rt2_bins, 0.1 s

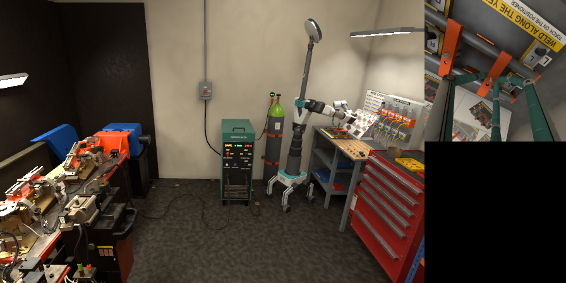R 593 -66 915, 18 -9 -98, 47 88 0, 13, tips 0 -26 198, 3 5 197, -4 5 197. Base. Camera -2081 -1893 1830, 43 83 -36, 89 -46 0

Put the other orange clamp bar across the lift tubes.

0 128 128 127 128 128 128 229 128 128 128 128 128 128 128 128 128 128 128 128
